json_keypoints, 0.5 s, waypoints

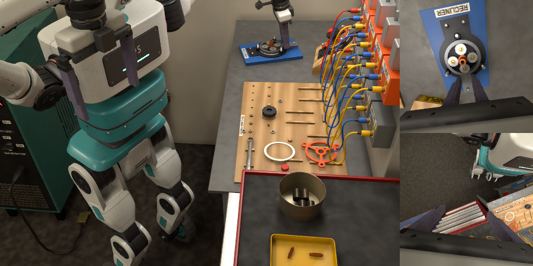R 330 -230 450, 0 0 -100, 0 100 0, 128. L 178 774 41, 12 13 -98, -70 71 0, 30. Base. Camera 944 -629 954, -51 55 -66, 77 63 -7
{"right": {"points": [330.0, -230.1, 570.1, 329.9, -304.2, 450.2, 329.9, -156.2, 450.1]}, "left": {"points": [163.4, 759.2, 158.8, 160.7, 791.9, 40.7, 195.5, 756.8, 40.5]}, "base": [0.0, 0.0, 0.000]}

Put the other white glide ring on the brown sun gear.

{"right": {"points": [329.7, -230.3, 569.5, 329.7, -304.3, 449.5, 329.8, -156.3, 449.5]}, "left": {"points": [164.3, 758.0, 170.8, 157.3, 796.3, 52.8, 201.5, 749.3, 52.5]}, "base": [0.1, -0.1, 0.000]}
